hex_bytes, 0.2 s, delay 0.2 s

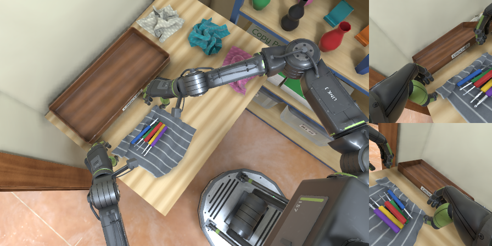R -97 858 294, -18 97 -15, -92 -11 38, 30, tips 15 25 124, 21 69 125, 4 69 126, -13 70 122, -27 71 109. L -244 863 118, 7 97 23, 64 13 -76, 29, tips 15 -25 124, 21 -69 126, 4 -69 125, -13 -70 122, -27 -71 109. Base. Camera 933, 1 97 25, 100 -1 0

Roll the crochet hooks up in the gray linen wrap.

7EE80685F81D802861AC18008008008008008008008008008008107FF8008008008238068647BA757722C488067D17F98018287FA7FF8167FA80080C8007FE814800800800800
